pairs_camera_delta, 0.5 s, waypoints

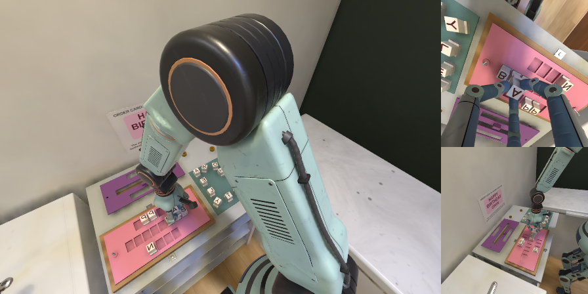R -161 221 648, 0 67 74, -81 43 -39, 22, tips 0 -17 145, 18 9 146, -17 8 146. Base. Camera 1544, 0 -68 -73

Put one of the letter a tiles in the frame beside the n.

position x=-47 y=+79 z=-43 rotation rx=-0.5 ry=+0.0 rz=+0.7 grip=-17 thumb thumb_x=+0 thumb_y=+4 thumb_z=-1 index index_x=-11 index_y=-2 index_z=-5 middle middle_x=+11 middle_y=-2 middle_z=-5
